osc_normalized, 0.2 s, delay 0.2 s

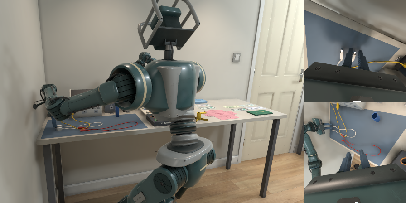R 425 -111 240, 23 50 -84, 7 -86 -50, 26. L 622 269 30, 13 -10 -99, 93 -34 16, 17. Base. Camera -529 733 460, 64 -73 -24, -75 -67 3

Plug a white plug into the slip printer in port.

[0.000, 0.000, 0.000, 0.000, 0.000, 0.000, 0.53, 0.001, -0.001, -0.004, 0.000, 0.000, 0.000, 0.70, 0.000, 0.000, 0.000]
